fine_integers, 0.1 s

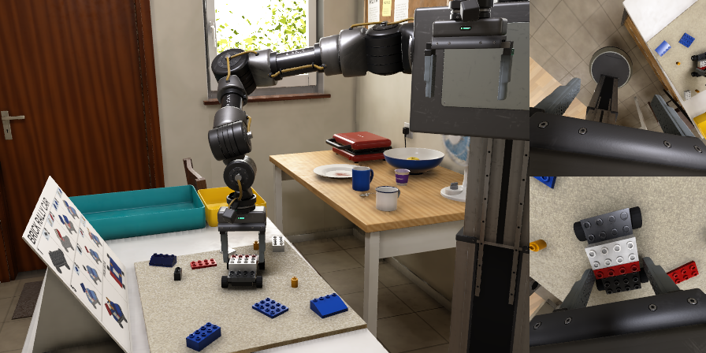R 354 -490 60, 0 0 -100, 53 -85 0, 75. L 316 -15 465, 0 0 -100, 0 -100 0, 110. Base. Camera 1257 219 560, -79 -56 -25, -57 82 -3
35414,-49036,6021,30199,8653,38,7532,31613,-1510,46486,-31411,-13,2,11000,0,0,0

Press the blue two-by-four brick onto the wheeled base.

35698,-48897,8097,30312,8258,37,7532,31613,-1503,46467,-31412,-17,-4,11000,-5,0,4
